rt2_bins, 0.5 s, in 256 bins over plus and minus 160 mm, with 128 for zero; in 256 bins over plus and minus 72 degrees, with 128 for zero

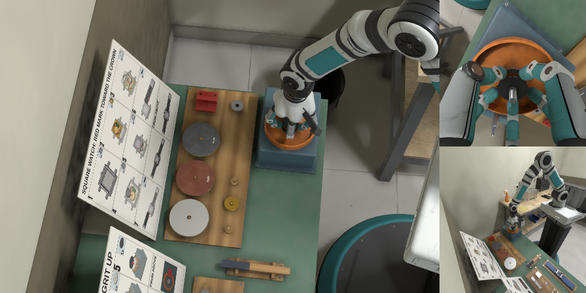R 504 -97 117, 0 0 -100, 100 -8 0, 42, tips 0 -27 147, 26 -8 146, 17 25 147, -17 24 147, -28 -9 147. Base. Camera 349 761 1778, 16 -40 -90, -94 -35 -1

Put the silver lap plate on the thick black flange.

0 155 178 163 128 128 128 144 128 116 128 140 124 129 137 138 128 121 138 128 116 124 128 128 128 128
